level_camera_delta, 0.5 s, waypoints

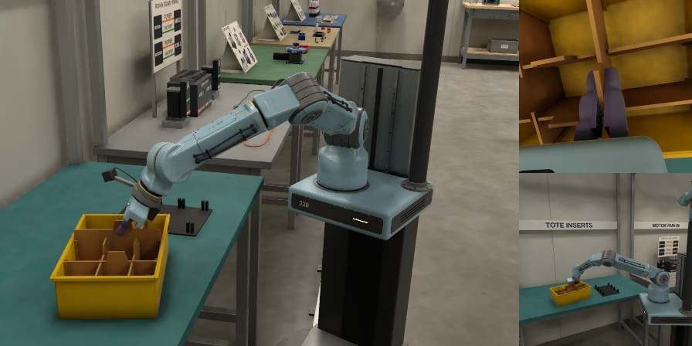R -293 597 1257, -58 81 -3, -6 0 100, 3. Camera 719, 1 34 94, 100 -3 0

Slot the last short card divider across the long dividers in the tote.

R500529500500500500497
